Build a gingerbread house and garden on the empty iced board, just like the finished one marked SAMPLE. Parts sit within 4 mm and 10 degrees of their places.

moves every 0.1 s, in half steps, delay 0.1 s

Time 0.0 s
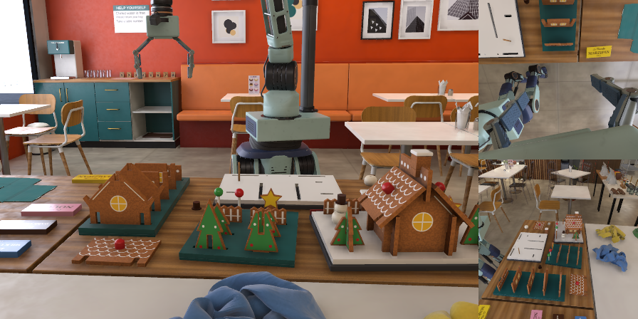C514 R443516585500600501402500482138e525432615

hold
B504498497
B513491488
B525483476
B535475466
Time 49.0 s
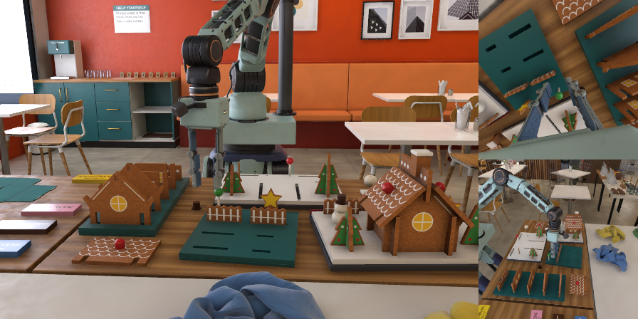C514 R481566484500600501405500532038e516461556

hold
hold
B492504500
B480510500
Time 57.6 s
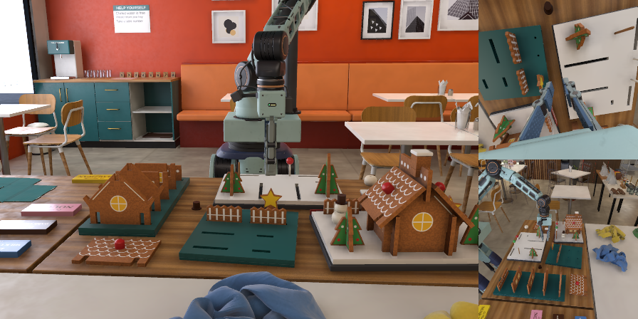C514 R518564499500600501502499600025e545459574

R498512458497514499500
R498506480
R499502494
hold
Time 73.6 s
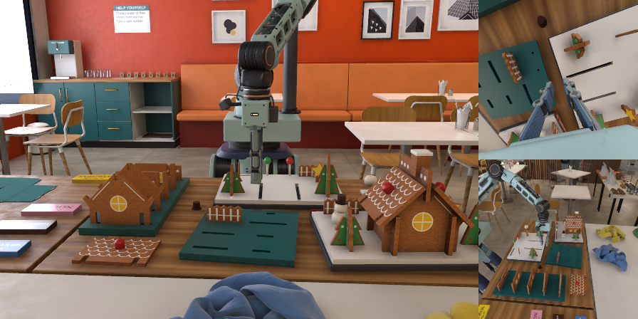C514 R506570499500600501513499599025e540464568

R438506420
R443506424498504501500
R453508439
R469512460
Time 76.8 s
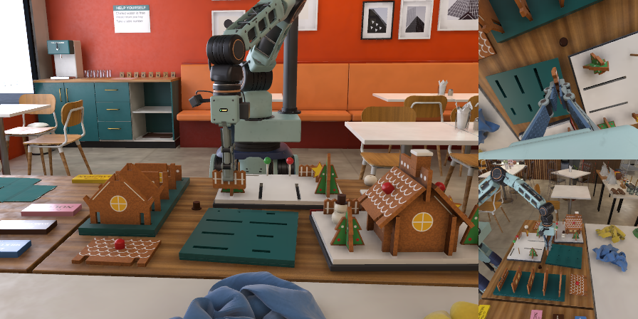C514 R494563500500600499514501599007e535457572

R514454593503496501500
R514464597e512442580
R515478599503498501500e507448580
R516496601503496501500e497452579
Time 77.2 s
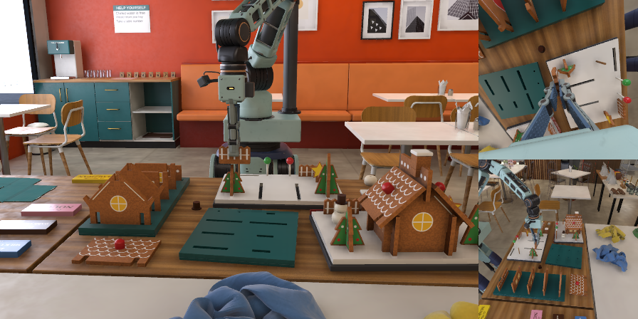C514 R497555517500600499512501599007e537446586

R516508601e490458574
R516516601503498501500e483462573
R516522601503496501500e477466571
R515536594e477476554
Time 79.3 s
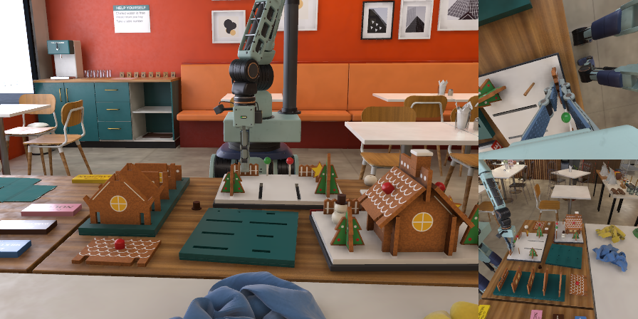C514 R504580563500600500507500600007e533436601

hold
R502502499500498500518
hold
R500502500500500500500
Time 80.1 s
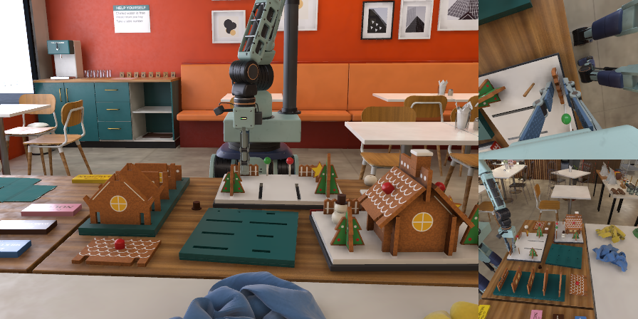C514 R504580563500600500506500600025e533436601

R502450499
R522436499500496500500
R560450497500490500500
R591466492500486500531
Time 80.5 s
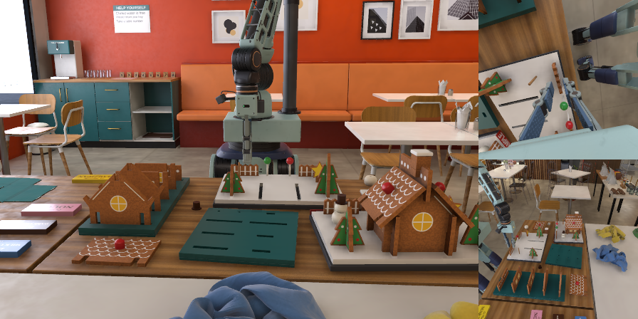C514 R508570563500600500504500600025e531432611

R604476491500484500500
R608480494500482500500e524500528
R608482494502482499500e529502521
R610484493502482499500
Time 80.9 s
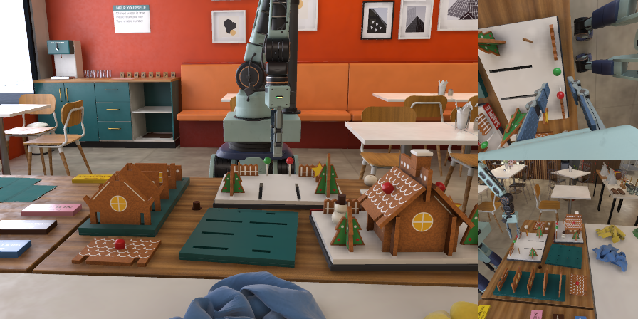C514 R530565561499600499491501600053e533430620

R609486491501484497500
R609492491499482498500
R610500493499482498500
R608514494501484497500
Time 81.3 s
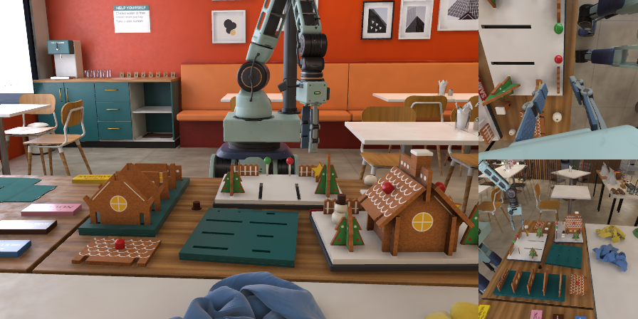C514 R557563559499600499477500597056e545433623

R605528493501484497500
R602538490501482497500
R603540492499482498500e572542486
R600540491499484498500e567544489
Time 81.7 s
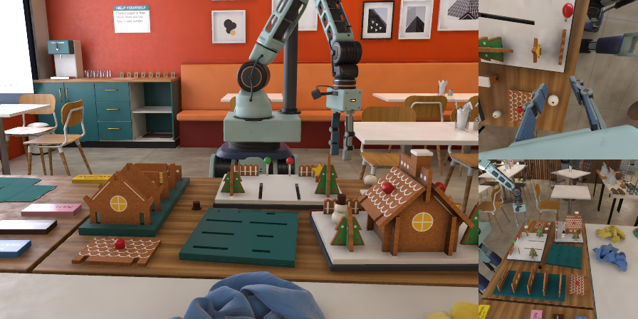C514 R580570557499600500464499593056e561442620

R592538493498486496500e554542487
R573534492500488496500e542536486
R547528495501492497500e530526488
R525520496499496498500e516516491
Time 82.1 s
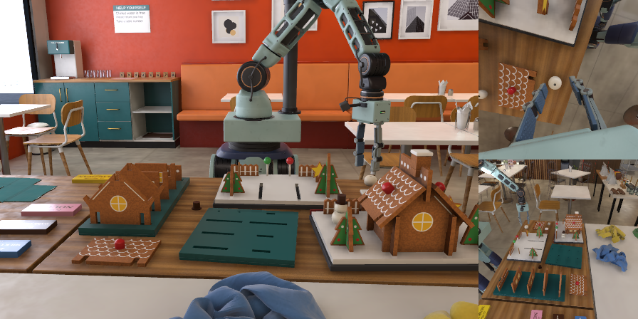C514 R595577556499600500457500590056e570449618

hold
hold
hold
hold
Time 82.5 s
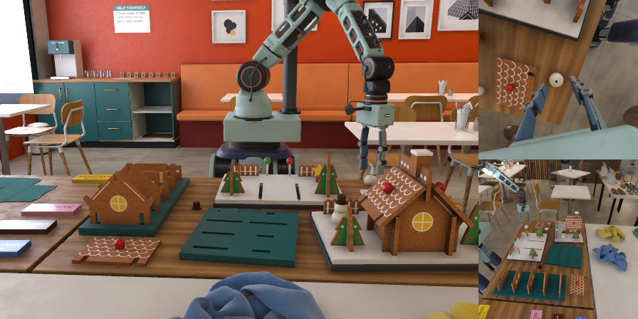C514 R597578556500600500456500590056e572451617

R499522494
R497540490
R496544493
R498534496
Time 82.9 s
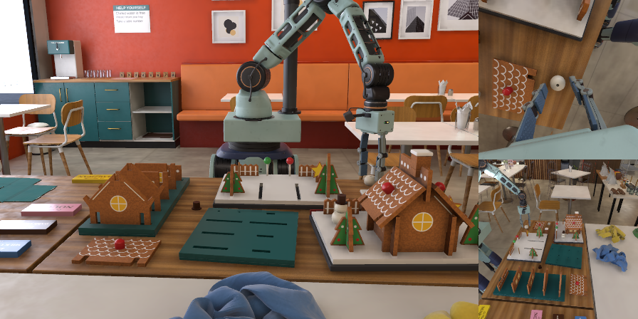C514 R597585555500600500456500590056e574454614

R500520500
hold
hold
R500500500500500500460
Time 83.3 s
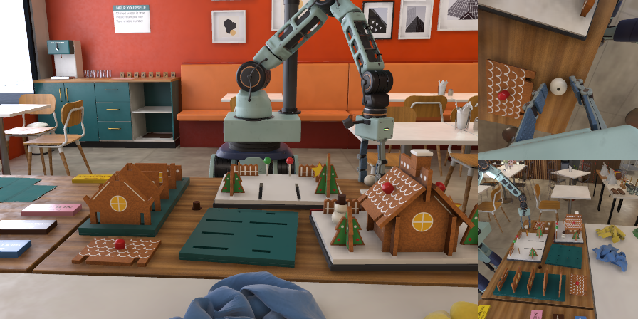C514 R597588555500600500456500590056e575455613

R500500500500500500460
R500500500500500500460
R500500500500500500460
R500500500500500500464
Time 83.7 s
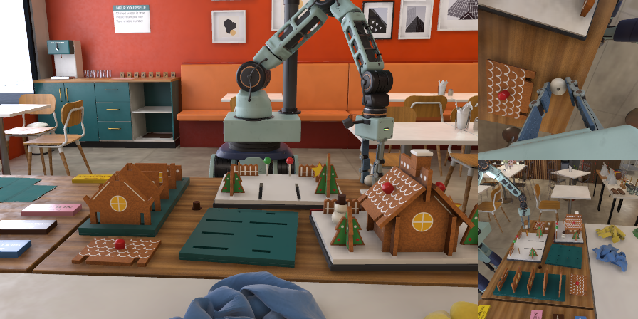C514 R597588555500600500456500590035e575455613

hold
R500498500
R500486500
R496472500
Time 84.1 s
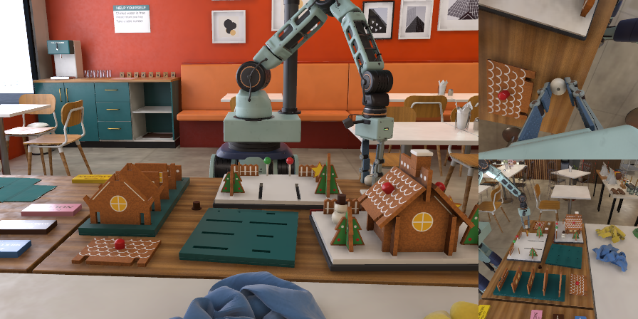C514 R597587554500600500456500590034e575455613

R477462499500498500500
R455456497500496500500
R431450494502494499500
R413448495503494501500
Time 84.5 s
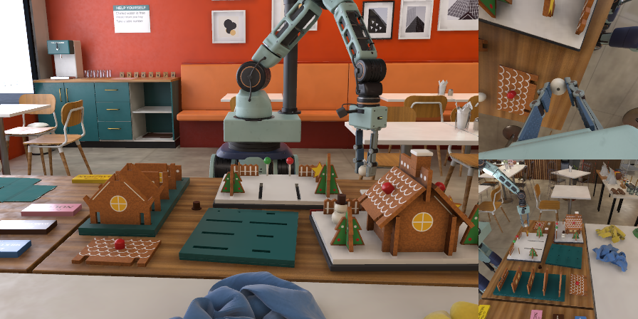C514 R590578554501600499454501589034e569450615

R406448494501494502500
R405448492499492503500
R406448494501492502500
R403452493501492502500
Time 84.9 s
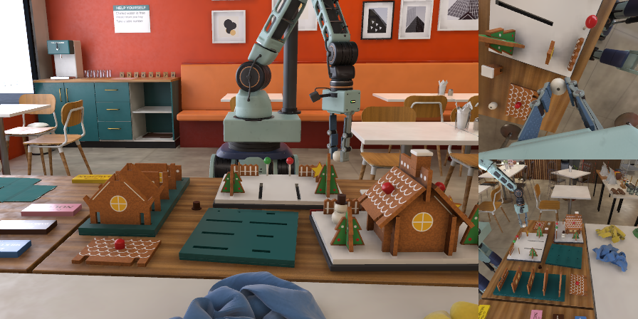C514 R570567553501600499449501586034e554439616

R399470494501492502500e447476506
R396490493501492502500
R393500492499492503500
R391502491499492503500
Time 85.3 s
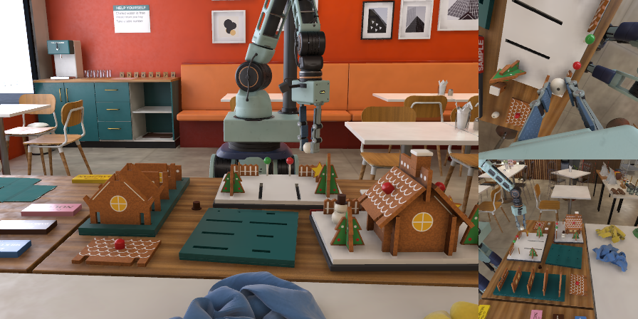C514 R547562552501600500444501583034e541433617

R391504493501492502500
R393504492501492502500
R391504493499492503500
R391502493499492503500
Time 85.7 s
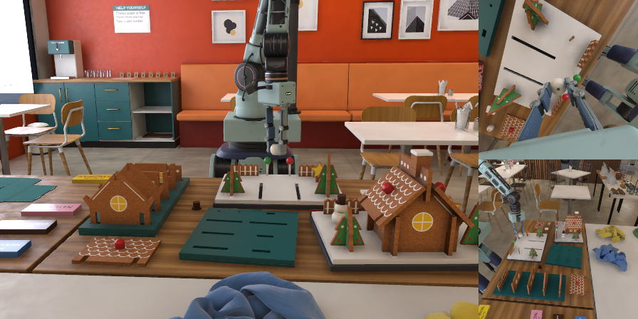C514 R520562550501600500438501578034e531432612

R400502493499492503500
R412504493499494503500e491508471
R438510495501496502500
R466514496
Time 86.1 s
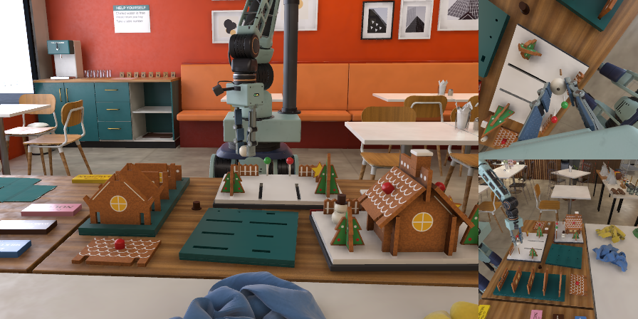C514 R502563549501600500435501576034e528432608

R486510499
R496504500498500501500
hold
hold
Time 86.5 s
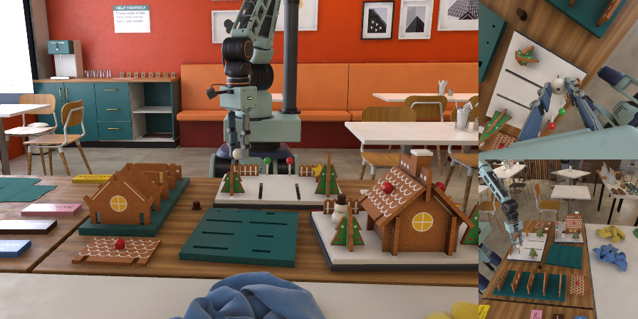C514 R499565549500600500434500575034e528434605

R500504500502500499500
R499508498504500500500
R499514498
R500518500
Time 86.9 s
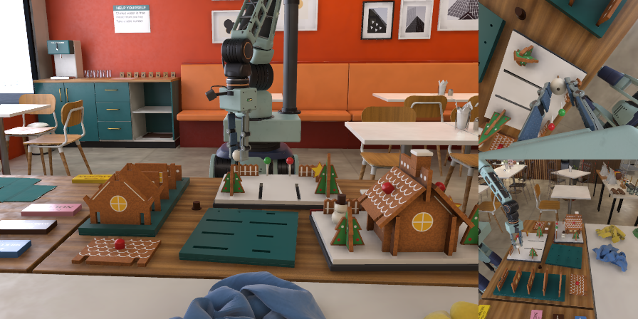C514 R499567548500600502434499575034e529435602

R498528501
R500538500
R500546500
R500548500
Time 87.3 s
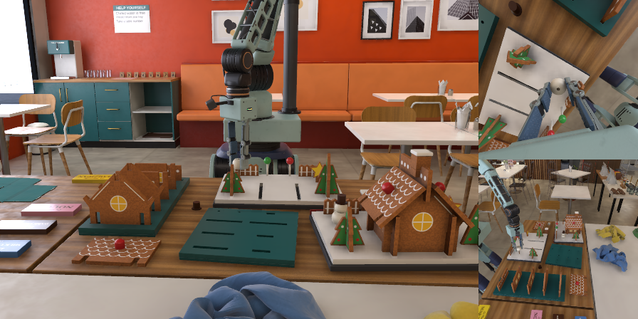C514 R499575548500600502434499575034e530438595

R498542501
R498532501
R500518500
hold
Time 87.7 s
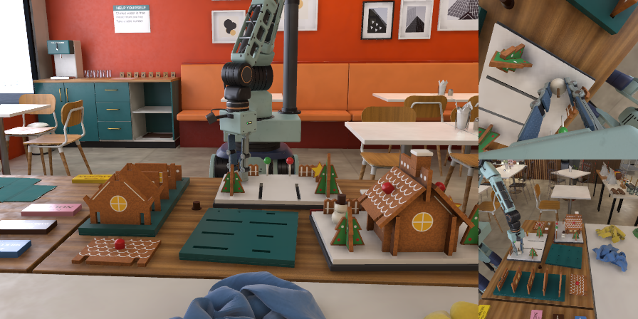C514 R499582548500600502434499575033e530441589

hold
R500502500500500500523
hold
hold
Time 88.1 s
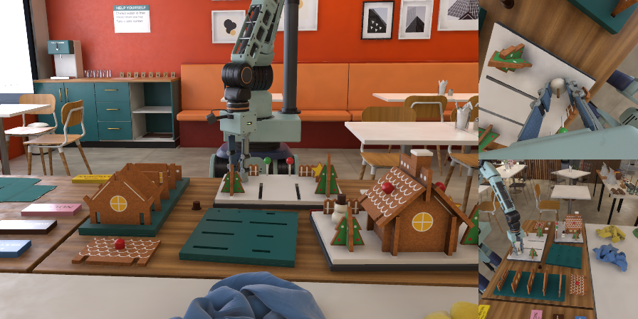C514 R499582548500600501434499575039e530441589

hold
hold
hold
R500482500
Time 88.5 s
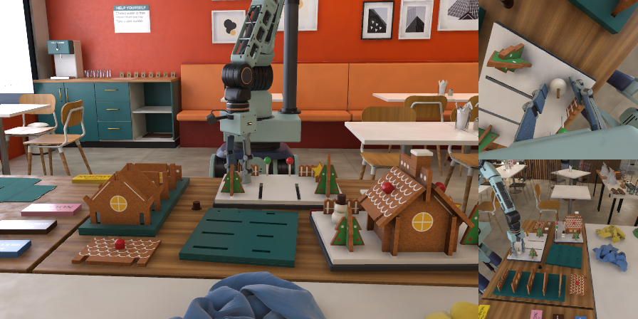C514 R499582548500600501434499575056e530441589

R500450500
R511426494
R530420488
R553430480502500499488
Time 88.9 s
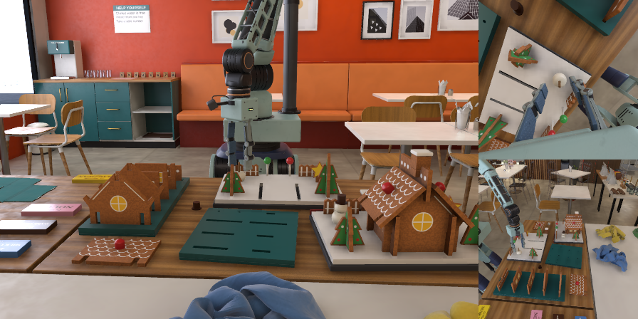C514 R501570548500600501434500575056e530437597

R575448471e525492534
R590464465
R596472464
R596472464
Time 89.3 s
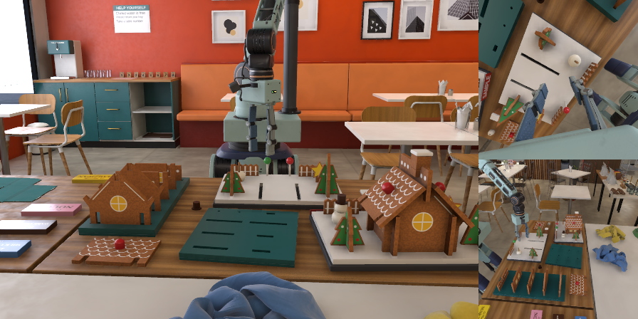C514 R520559540500600502434499575051e536435606

R596472464
R595474465
R594474463
R596480464497500499500e542520493
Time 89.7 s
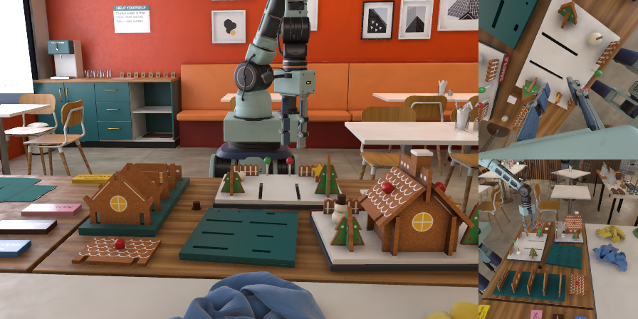C514 R538553533500600502434499575044e541436606

R598488463e548526488
R596502464e550532480
R592522464
R592536464
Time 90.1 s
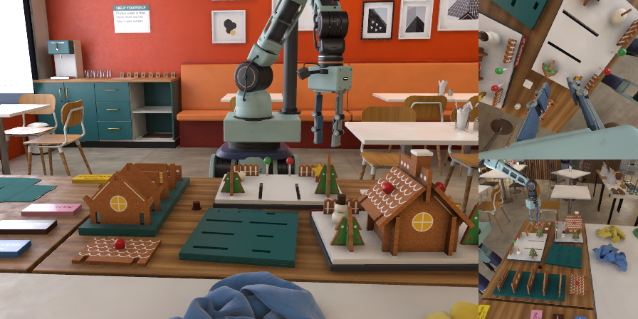C514 R560552525499600501434499575044e552442604

R590542465
R588542466
R587544464
R588544466
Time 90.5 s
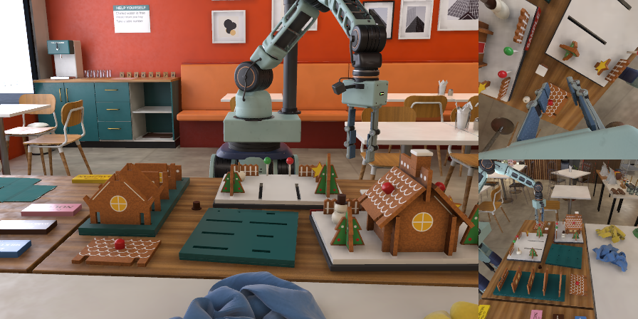C514 R580561517499600501434499575044e563453596

R588544466
R588544466
R587544464e537576468
R584542466
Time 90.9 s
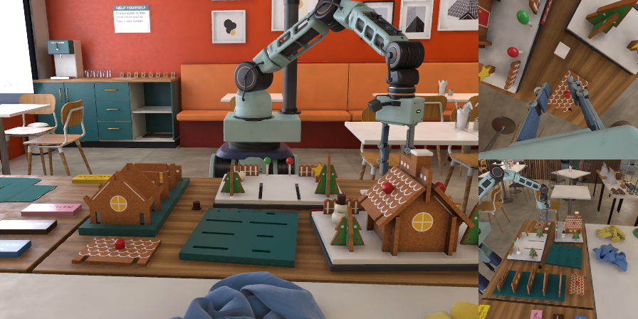C514 R602572508499600501434499575044e574473586

R580540468
R563536473
R540528481
R520516491
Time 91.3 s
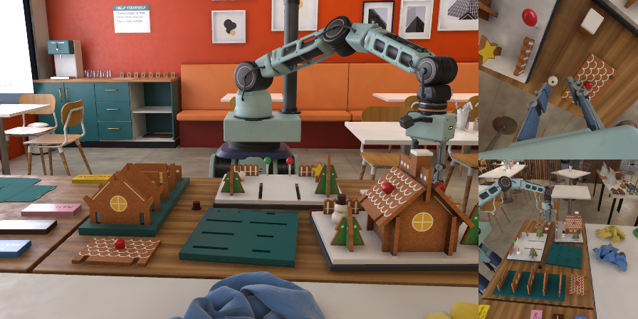C514 R616580503499600501434499575044e577489579

R507506496
hold
hold
hold
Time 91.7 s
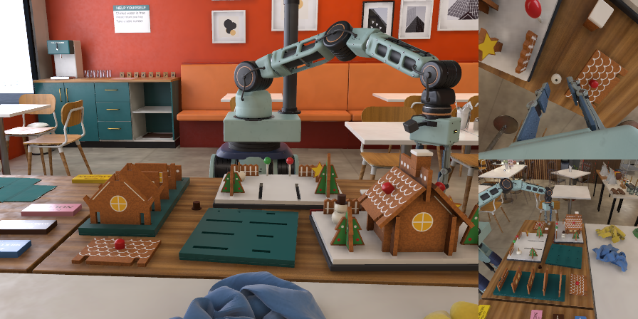C514 R617580503500600500434500575044e578490578

hold
R496518493
R495534487498498501500
R494538489
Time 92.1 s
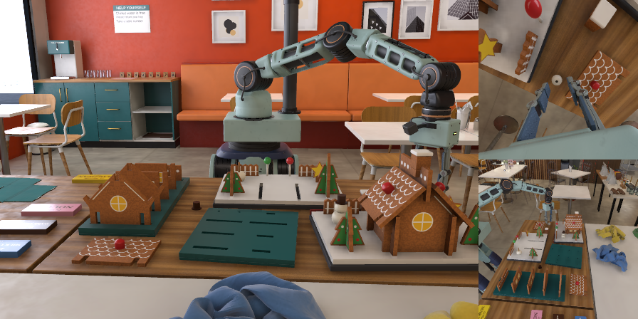C514 R616584501500600500434500575044e577492577

R498528496
R500514500
R502504499
hold
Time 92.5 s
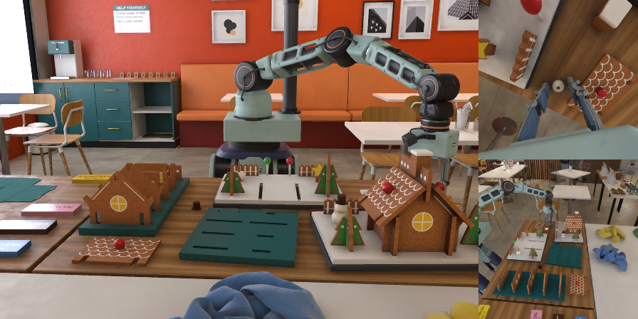C514 R616588501500600500434500575044e578494576

R500500500500500500460
R500500500500500500460
R500500500500500500460
R500500500500500500464
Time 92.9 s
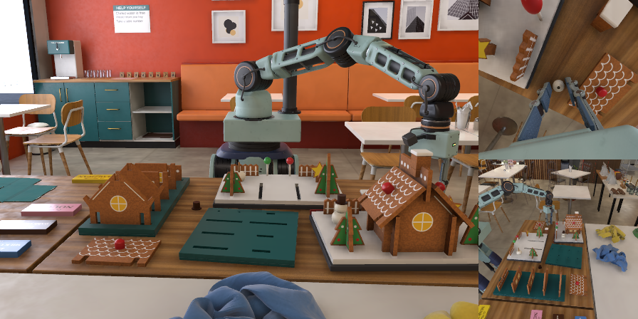C514 R616588501500600500434500575026e578494576

hold
hold
R500492500
R500480500
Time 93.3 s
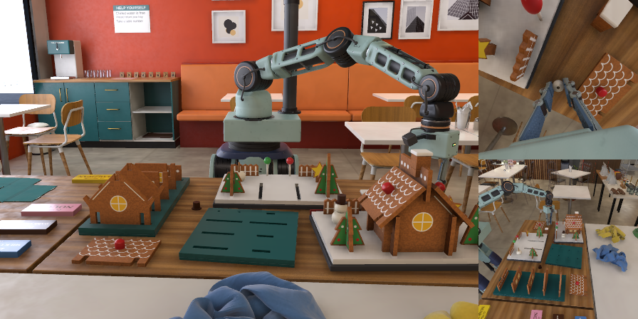C514 R616587501500600500434500575025e577494576

R488468504500502500500
R470458512
R448452521500504500500
R428450527501506502500
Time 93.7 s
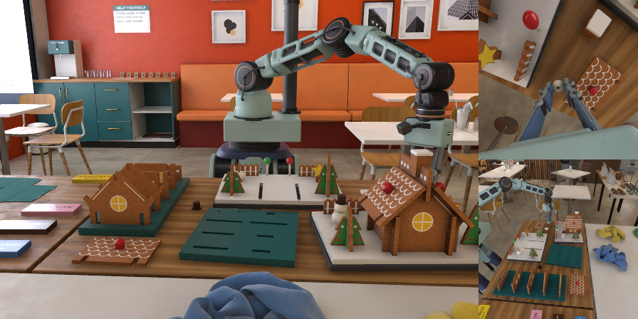C514 R610579503500600499435501576025e576482581

R415448532501506502500e480416543
R413448533501504502500e475422543
R413448533501504502500e470428537
R413448533501506502500e464432535
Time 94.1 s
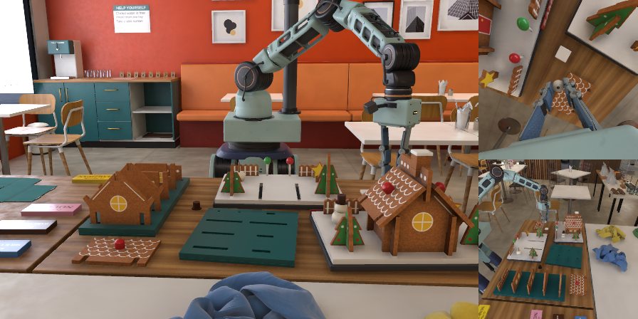C514 R591567511500600499438501578025e570464590

R412450534503506501500e462438534
R413450533504506503500e459442534
R413448533502506504500e456446533
R411448533501506502500e453448535
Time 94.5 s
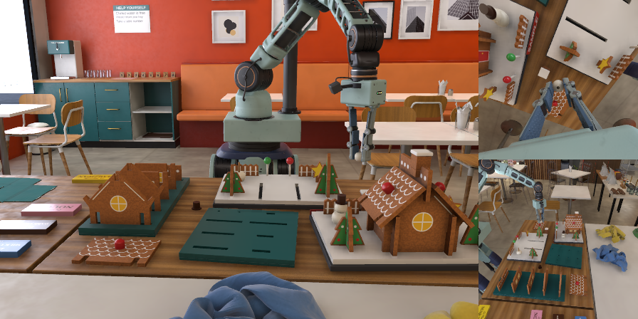C514 R574558517500600499441501581025e563453596

R409460533501506502500e454454532
R405478535501506502500e453460527
R402496537501506502500e457468521
R401510536501506502500
